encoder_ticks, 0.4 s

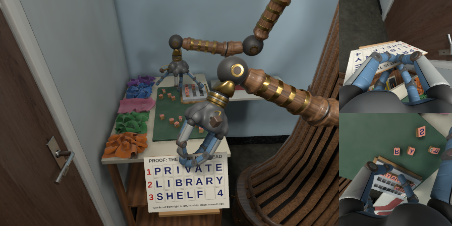R joints 44 18 -40 88 11 -102 99, 629 -370 872, -1 -1 -100, -22 -98 1, 28, tips 0 -24 179, 146 0 157, 0 24 179, -143 0 160. L joints -49 -11 49 125 -19 -88 -141, 588 402 1028, 48 44 -76, 58 49 65, 4, tips 0 12 175, 11 0 175, 0 -12 176, -11 -1 176. Torso joints 557. Base. Camera 575 835 1484, 9 -83 -55, -100 -6 -8
2549,2248,1593,3044,2172,893,3178,28,0,-24,179,146,0,157,0,24,179,-143,0,160,1490,1922,2605,3473,1832,1050,444,4,0,12,175,11,0,175,0,-12,176,-11,-1,176,557,0,0,2048

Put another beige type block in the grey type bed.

2445,2277,1661,2969,2173,936,3653,28,0,-24,179,146,0,158,0,24,179,-147,0,157,1490,1921,2604,3474,1831,1049,444,0,-5,-9,160,-24,-19,144,17,26,142,23,15,147,557,0,0,2048
